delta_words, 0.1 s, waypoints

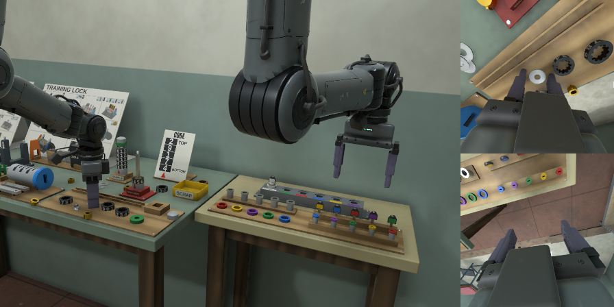R 300 251 754, 0 100 0, 90 0 -43, 94. L -362 426 952, 0 100 0, 38 0 -93, 44. Base. Camera 1244, 1 27 96, 100 -5 0

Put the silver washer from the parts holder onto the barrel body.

R right 0 L right 0 tipaway 0 close 39 B500500500
